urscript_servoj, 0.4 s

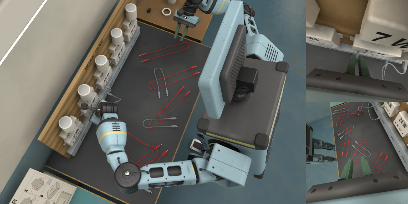R joints 52 66 -11 115 111 -94 -45, 399 -309 281, 4 62 -78, 100 -7 0, 24. L joints 112 35 -103 89 65 -62 62, 641 195 164, 50 -1 -87, 0 -100 1, 11. Torso joints 461. Base. Camera 219 489 1446, 13 -34 -93, -92 -39 1
servoj([0.9127, 1.1477, -0.1875, 2.0008, 1.9341, -1.6454, -0.7904]) # right
rq_move(199) # right
servoj([1.9511, 0.6149, -1.7895, 1.5514, 1.1415, -1.0818, 1.0890]) # left
rq_move(229) # left
set_torso([0.461])
set_base([0.000, 0.000, 0.0000])

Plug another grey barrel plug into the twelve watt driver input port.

servoj([0.9147, 1.1457, -0.1899, 1.9971, 1.9327, -1.6467, -0.7921]) # right
servoj([1.9457, 0.6063, -1.7855, 1.5294, 1.1317, -1.0668, 1.0846]) # left
rq_move(255) # left
set_base([0.000, 0.000, -0.0003])
